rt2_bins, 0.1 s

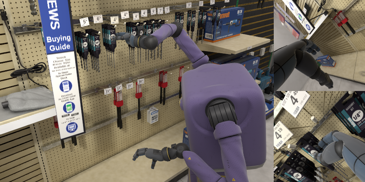R 624 -104 1296, 96 29 -3, 29 -96 0, 0, tips 17 33 105, 26 45 106, 7 45 106. L 433 248 777, 51 0 -86, -86 1 -51, 83, tips 17 11 104, 26 -92 107, 7 -92 107. Camera 336 1144 1613, 12 -89 -45, -99 -13 -2

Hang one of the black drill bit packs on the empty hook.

0 126 130 128 135 134 136 255 128 128 128 128 128 128 128 128 128 128 128 128 128 128 128 0 128 128 128 128 128 128 128 128 128
